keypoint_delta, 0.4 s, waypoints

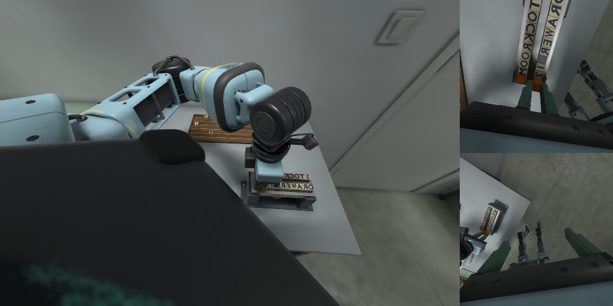R 315 87 -15, 0 100 0, 65 0 -76, 110. L 77 358 196, 0 100 0, -7 0 -100, 17. Base. Head 50 51. Camera 481, 0 78 63, 100 0 0

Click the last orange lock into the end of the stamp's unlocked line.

L500506500502501517500501483 B500500500 E499500
